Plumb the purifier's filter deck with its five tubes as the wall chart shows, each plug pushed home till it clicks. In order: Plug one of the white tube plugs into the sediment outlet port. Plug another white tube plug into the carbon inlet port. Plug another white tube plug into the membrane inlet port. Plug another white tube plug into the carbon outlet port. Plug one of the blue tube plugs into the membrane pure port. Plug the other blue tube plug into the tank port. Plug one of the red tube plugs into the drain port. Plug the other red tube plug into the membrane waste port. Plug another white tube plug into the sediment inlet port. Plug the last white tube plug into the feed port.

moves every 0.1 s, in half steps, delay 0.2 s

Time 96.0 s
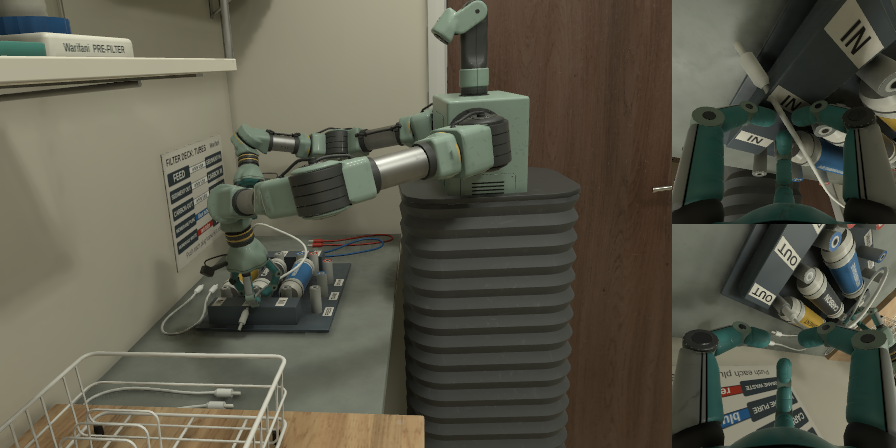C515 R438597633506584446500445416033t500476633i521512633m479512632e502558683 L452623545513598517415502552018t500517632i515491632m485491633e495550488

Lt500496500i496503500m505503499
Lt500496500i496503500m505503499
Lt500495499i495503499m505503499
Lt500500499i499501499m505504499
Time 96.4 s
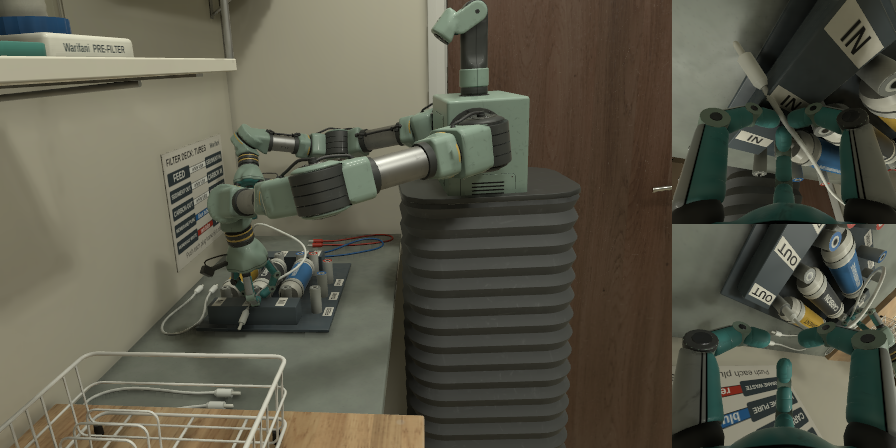C515 R438597633506584446500445416033t500476633i521512633m479512632e502558683 L452623545513598517415502552010t500513633i512493633m489493633e495550488

Lt500497498i496502497m503503497
Lt500495496i493504495m506504495
Lt500494497
hold
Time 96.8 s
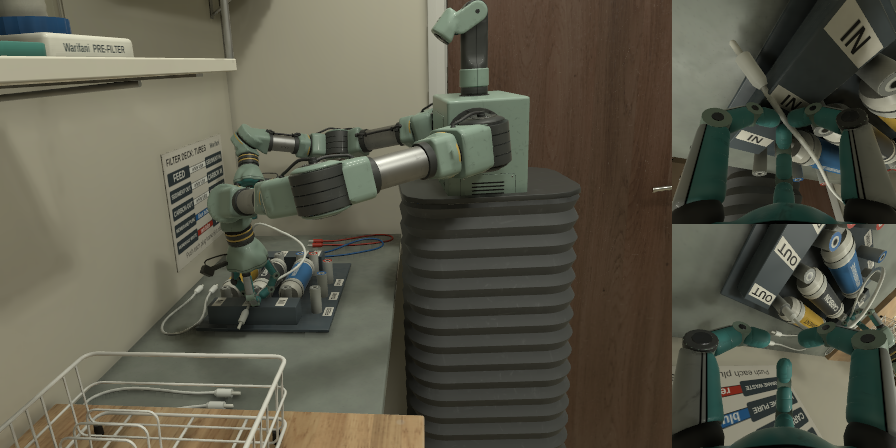C515 R438597633506584446500445416033t500476633i521512633m479512632e502558683 L452623545513598517415502552008t500513634i511494634m491495634e495550488

Lt500495497
hold
hold
hold
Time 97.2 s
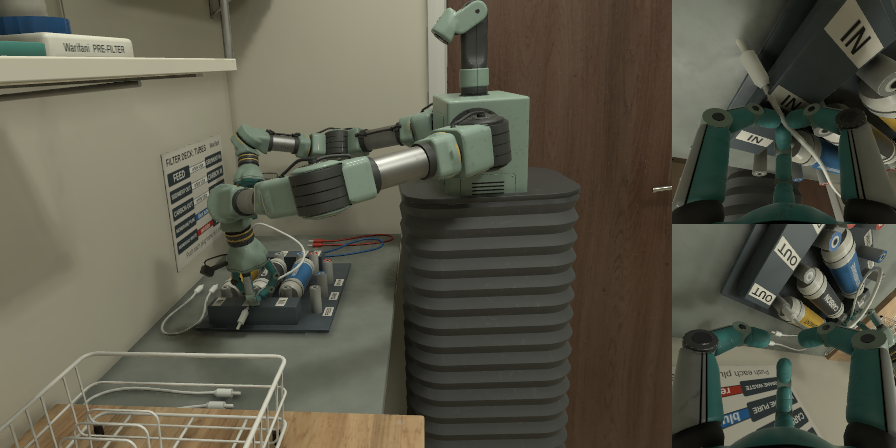C515 R438597633506584446500445416033t500476633i521512633m479512632e502558683 L452623545513598517415502552007t500512633i511494633m491494633e495550488

hold
L503484499
L499468497500498500500
L489454483500494500500
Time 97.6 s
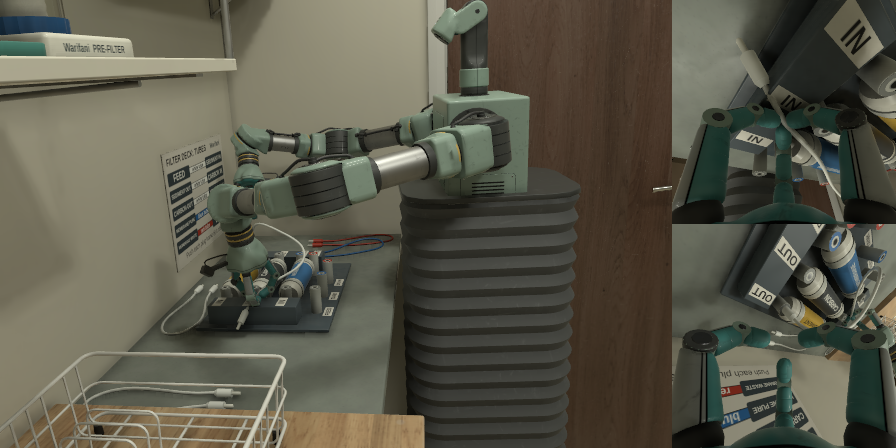C515 R438597633506584446500445416033t500476633i521512633m479512632e502558683 L452623545513598517415502552007t500512633i511494633m491494633e495550488

L478450464500488500500
L471470438500480500500
L468494423500478500500
L474524424500480500500
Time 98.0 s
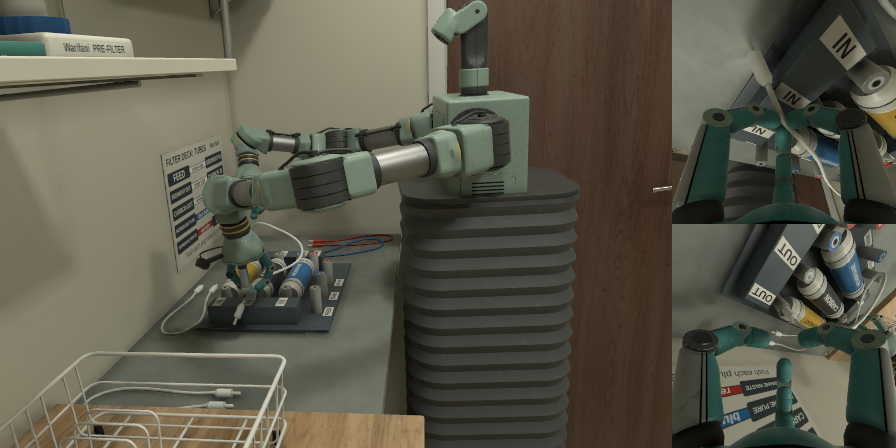C515 R438597633506584445500445416033t500476633i521512633m479512632e502558683 L450617543512598517413502549007t500512633i511494633m491494633e495547486

L479542435
L488548453
L491544469
L496530482
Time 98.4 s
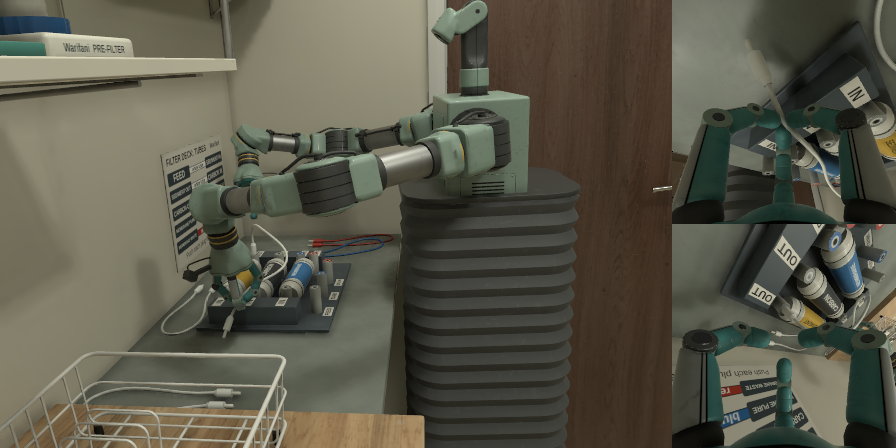C515 R438597633506584446500445416033t500476633i521512633m479512632e502558683 L445620531511598519408503540007t500512633i510494633m491494633e497547483

hold
hold
L504500500499500502500
hold
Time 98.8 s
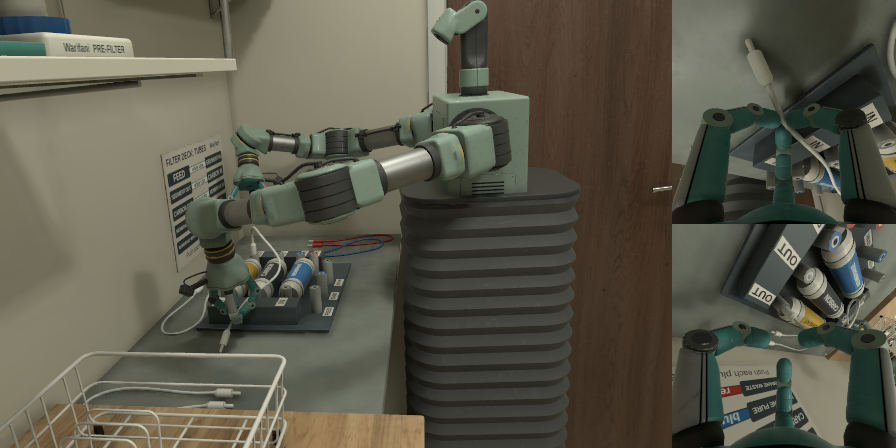C515 R438597633506584446500445416033t500476633i521512633m479512632e502558683 L444625528511598519408503539007t500511633i510494633m491494633e497551483

hold
hold
L502498501
L502500501t500497498i496503497m503502497
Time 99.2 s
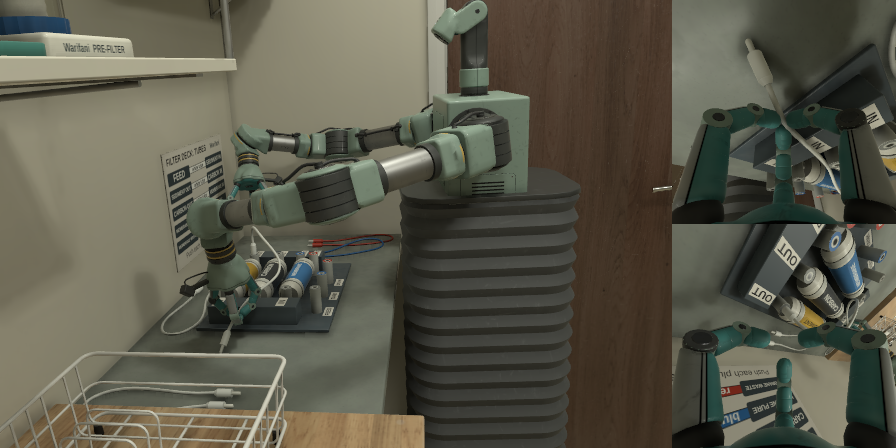C515 R438597633506584446500445416033t500476633i521512633m479512632e502558683 L444626528510598518408502539007t500511633i510494633m491494633e498551482

Lt500506500i504498499m494497499
L502500501t500512500i510494499m489494499
L503500499t500512500i511494500m488494500
hold
Li503498500
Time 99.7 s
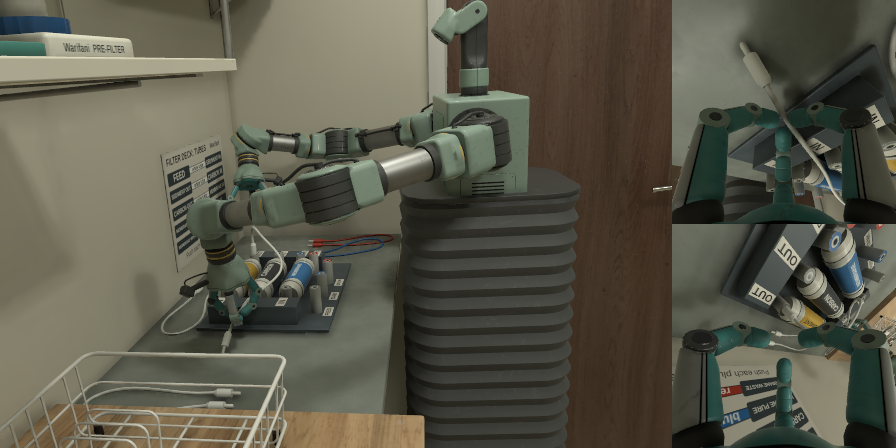C515 R438597633506584446500445416033t500476633i521512633m479512632e502558683 L444626528510598518408502539016t500517633i514492632m487492632e498551483

hold
hold
L504496502
L504488502t500499500
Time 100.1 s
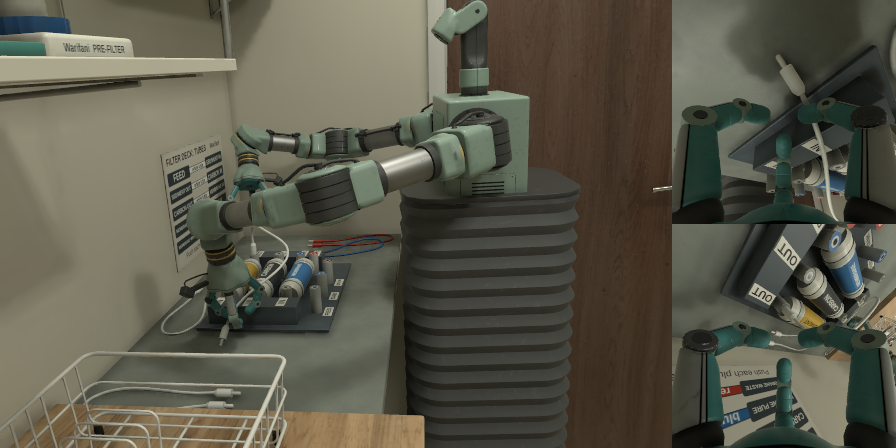C515 R438597633506584446500445416033t500476633i521512633m479512632e502558683 L444626528510598518408502539033t500525633i521488633m479487633e498551483

L504480502
L503466499
L503456499
L503444499
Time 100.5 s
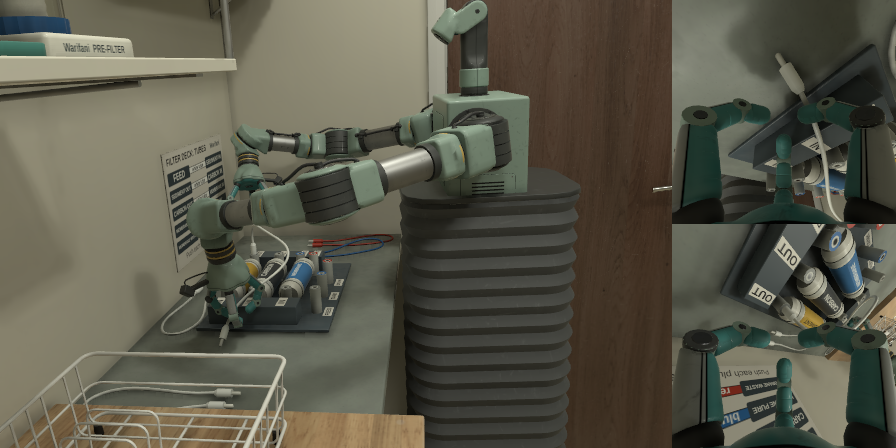C515 R438597633506584446500445416033t500476633i521512633m479512632e502558683 L444625528510598518408502539033t500524633i521488632m479487633e498551482

L504440502
L504454502
hold
hold
